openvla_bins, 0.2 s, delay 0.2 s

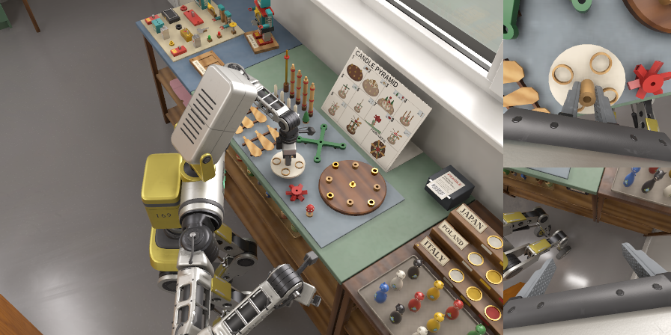R 117 328 1291, 20 35 92, 87 36 -33, 110. L 137 -30 1853, 4 62 78, 2 78 -63, 23. Base. Camera 1508, -4 -62 -78

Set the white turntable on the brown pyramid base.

128 128 128 128 128 128 255 162 134 113 128 128 128 1 128 128 128
